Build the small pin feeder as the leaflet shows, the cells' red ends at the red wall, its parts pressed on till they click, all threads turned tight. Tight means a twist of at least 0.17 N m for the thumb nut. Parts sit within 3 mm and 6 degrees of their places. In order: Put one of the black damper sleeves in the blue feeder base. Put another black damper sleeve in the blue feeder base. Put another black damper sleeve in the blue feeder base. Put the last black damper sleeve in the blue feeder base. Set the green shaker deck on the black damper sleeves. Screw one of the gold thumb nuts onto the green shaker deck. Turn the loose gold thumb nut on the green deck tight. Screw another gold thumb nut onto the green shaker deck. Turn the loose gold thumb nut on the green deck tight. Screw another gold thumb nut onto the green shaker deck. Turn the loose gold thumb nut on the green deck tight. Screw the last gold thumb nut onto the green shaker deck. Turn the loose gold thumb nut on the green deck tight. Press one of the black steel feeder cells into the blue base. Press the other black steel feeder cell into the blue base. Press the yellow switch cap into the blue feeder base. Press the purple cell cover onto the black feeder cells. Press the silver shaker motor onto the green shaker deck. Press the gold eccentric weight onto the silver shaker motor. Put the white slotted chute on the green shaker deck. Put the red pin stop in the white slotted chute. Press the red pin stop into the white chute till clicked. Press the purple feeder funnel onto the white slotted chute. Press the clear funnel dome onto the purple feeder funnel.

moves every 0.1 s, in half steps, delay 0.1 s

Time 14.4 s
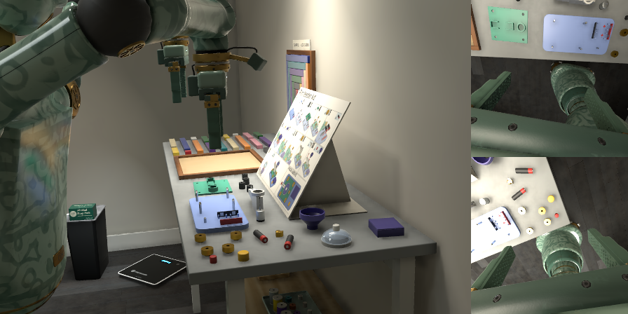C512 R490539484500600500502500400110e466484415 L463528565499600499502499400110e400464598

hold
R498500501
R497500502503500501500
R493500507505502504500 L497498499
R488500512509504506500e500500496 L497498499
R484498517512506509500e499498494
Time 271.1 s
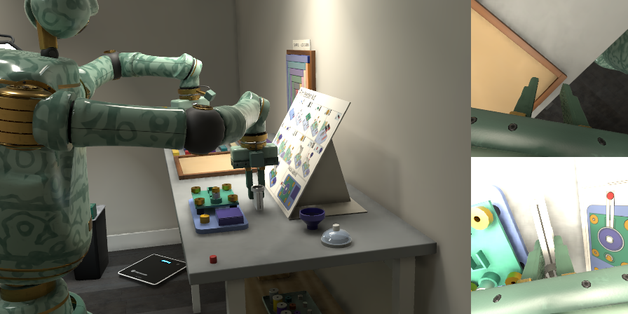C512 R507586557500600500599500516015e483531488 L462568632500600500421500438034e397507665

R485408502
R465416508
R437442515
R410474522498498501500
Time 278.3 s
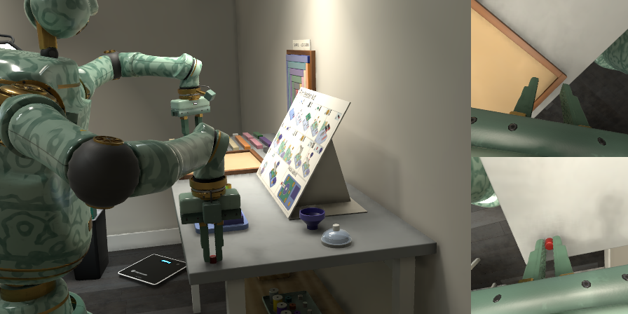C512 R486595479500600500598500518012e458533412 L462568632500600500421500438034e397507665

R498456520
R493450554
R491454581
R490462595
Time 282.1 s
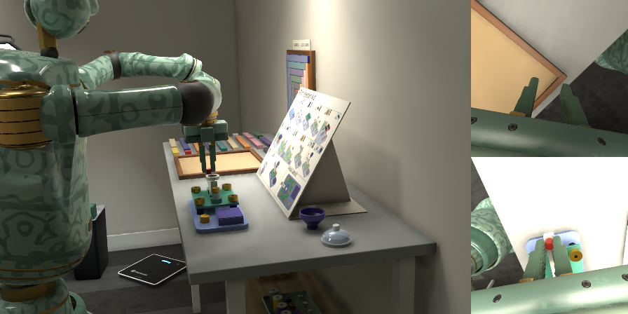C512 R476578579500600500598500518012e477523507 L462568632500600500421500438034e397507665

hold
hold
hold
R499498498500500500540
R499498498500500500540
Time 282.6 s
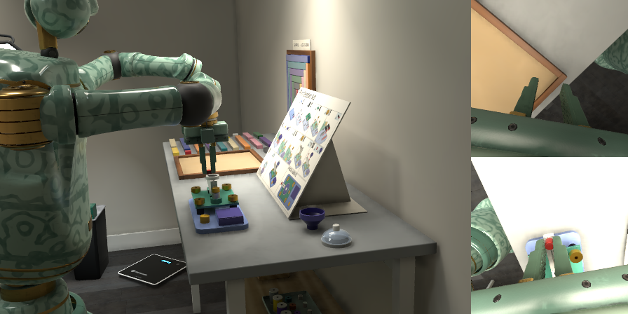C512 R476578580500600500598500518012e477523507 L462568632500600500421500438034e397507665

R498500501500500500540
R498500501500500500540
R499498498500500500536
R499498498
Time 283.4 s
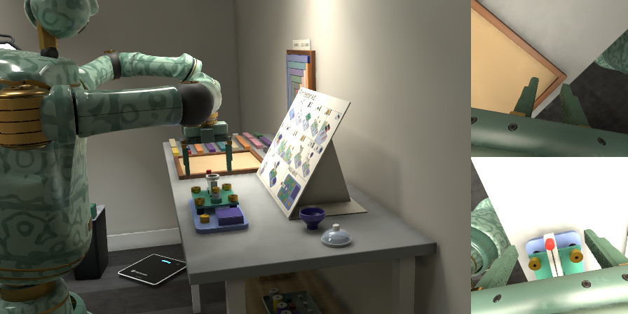C512 R476577580500600500598500518100e477523507 L462568632500600500421500438034e397507665

R500466493497480499500
R501474483496444500500
R503486475494418501500
R504494472495408503500e507530484
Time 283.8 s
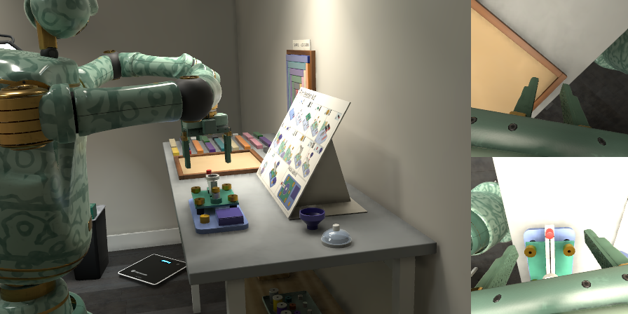C512 R477572576501600498585501553100e478521505 L462568632500600500421500438034e397507665

R504500472493406504500
R504502472493404504500
R504500472493406504500
R504500472494408506500
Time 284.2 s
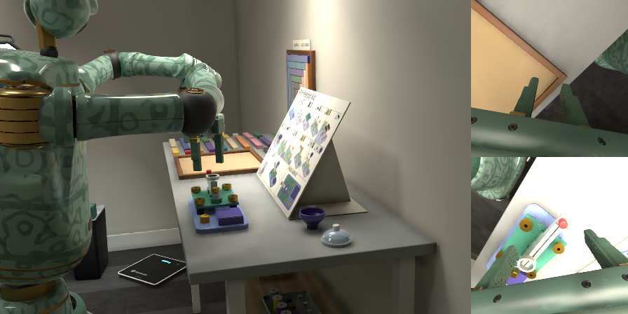C512 R478572570501600494529505595100e479528502 L462568632500600500421500438034e397507665

R503500475494420506500
R503500482495440503500e500522493
R501506490497464502500
R498514497
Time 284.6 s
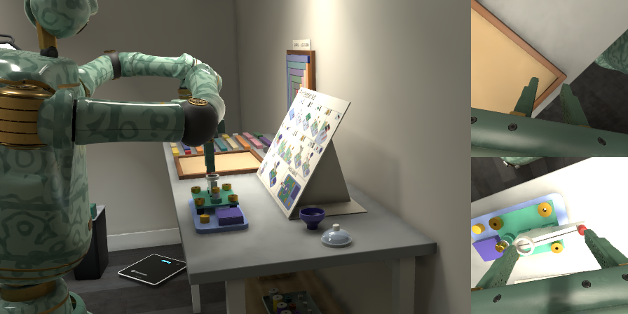C512 R479572566501600492483509598100e479533500 L462568632500600500421500438034e397507665

R499520498
R499520498
R499520498
R499526498500500500500
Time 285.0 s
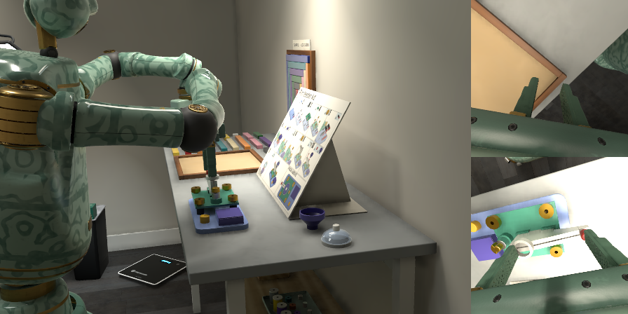C512 R479575566502600492482508598101e479535500 L462567632501600500421501438034e397507665

R500528500
hold
hold
hold
hold
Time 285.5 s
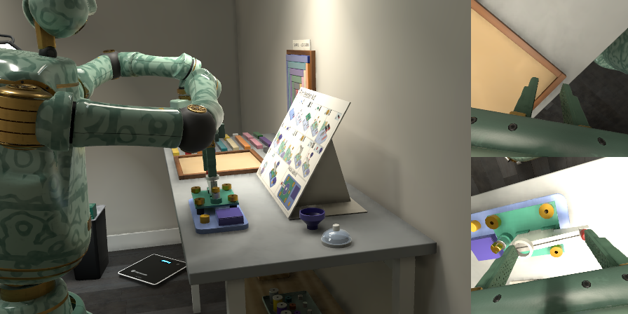C512 R479575566502600492482509598101e479535500 L462567632501600500421501438034e397507665

hold
R500526500
R500510500
R501490502501502502500
R503454498503508501500
R507426489502518499500
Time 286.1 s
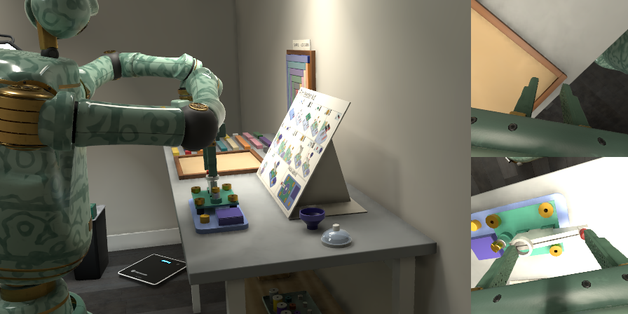C512 R479571566501600492484508598100e480531500 L462568632500600500421500438034e397507665

R525450457502540496500
R548490429504564495500e526486421
R560510414504576495500e525500410
R563514415504580495500
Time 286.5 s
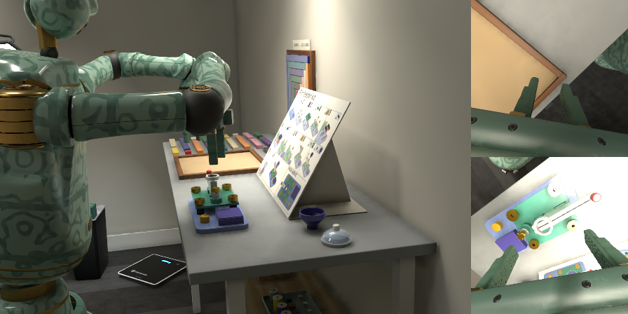C512 R488566553501600494526506596100e484525485 L462568632500600500421500438034e397507665

R565512423504580495500
R571510428503578498500
R579510433503578498500
R583510437502578496500
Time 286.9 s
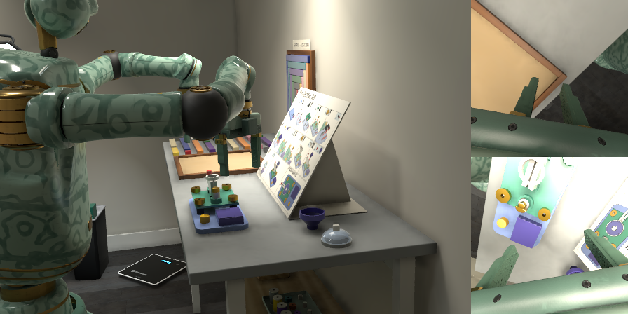C512 R504569537500600496576502564100e486523469 L462567632500600500421501438034e397507665

R588510444502578496500
R591508449503576498500e498504482
R592508451503576498500
R589510455503574498500
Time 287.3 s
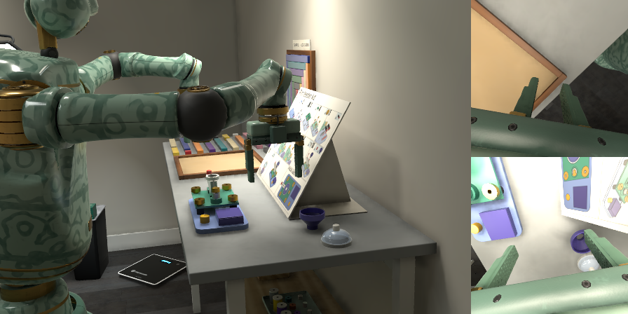C512 R524571525499600498599501510100e486523465 L462567632500600500421501438034e397507665

R579516461502566496500
R565526468501554497500
R537534480502530499500
R512536493502510499500
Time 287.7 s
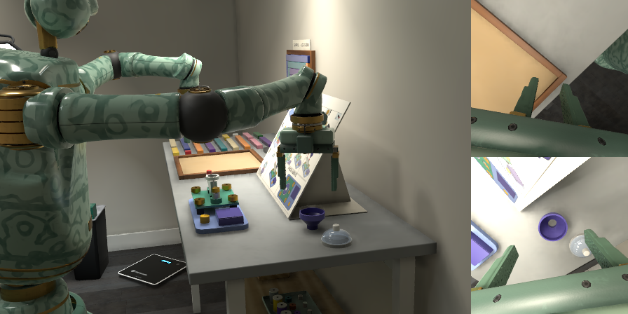C512 R537576518499600500596501471100e486525468 L462568632500600500421501438034e397507665

R500522500
hold
hold
hold
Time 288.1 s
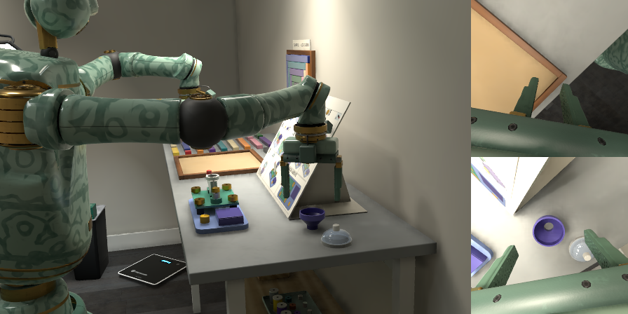C512 R538579518500600500596500470100e486526467 L462567632500600500421501438034e397507665

R498498501500500500471
hold
hold
R500500500
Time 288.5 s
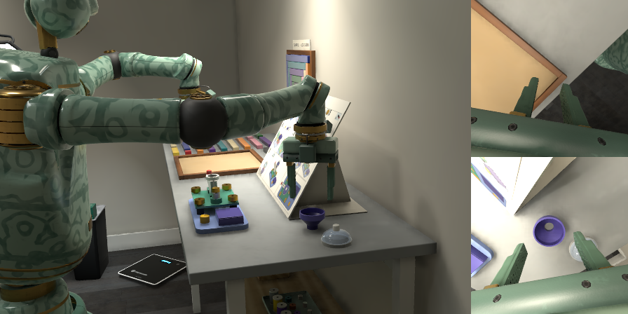C512 R538579518500600500595500470071e486526467 L462567632500600500421500438034e397507665

R500502500
R499510503
R500520504
R500534504
R499540503
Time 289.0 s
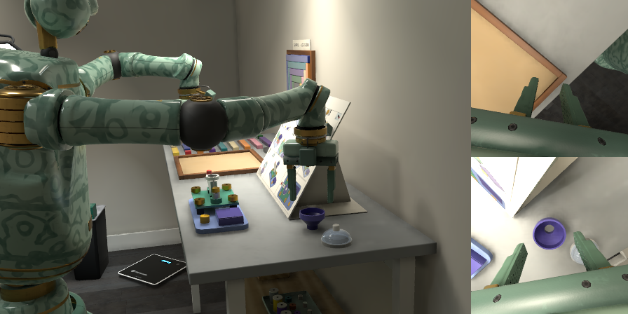C512 R538582519500600500595500470071e486529469 L462567632500600500421500438034e397507665

R498536501
R499524498
R499512498
hold
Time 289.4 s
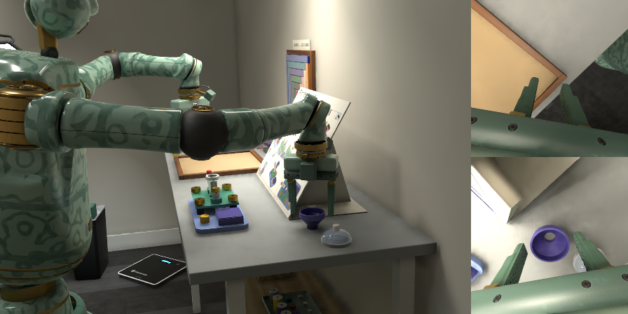C512 R538590519500600500596501470071e485532469 L462568632500600500421500438034e397507665

hold
R500498500499500498460
R500498500499500498460
R497498499500500500460
